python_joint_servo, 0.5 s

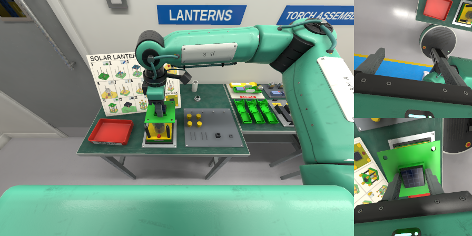R joints 104 11 -89 107 -75 89 6, 437 66 178, -1 0 -100, -100 -1 1, 49. L joints 20 144 7 89 146 -115 5, 306 468 565, 0 0 -100, 0 -100 0, 110. Torso joints 530. Base. Head 0 52. Camera 128 3 514, 62 0 -79, 0 -100 0
right.servo_j([1.818, 0.192, -1.557, 1.866, -1.317, 1.556, 0.096])
right.gripper.move(0.049)
left.servo_j([0.354, 2.513, 0.119, 1.545, 2.547, -2.013, 0.090])
left.gripper.move(0.110)
torso.move(0.530)
base.move(0.000, 0.000, 0.000)
head.move(0.001, 0.906)

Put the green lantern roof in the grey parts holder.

right.servo_j([1.819, 0.489, -1.567, 2.011, -1.315, 1.587, -0.053])
right.gripper.move(0.039)
left.servo_j([0.353, 2.513, 0.119, 1.542, 2.546, -2.014, 0.088])
base.move(0.000, 0.000, 0.001)
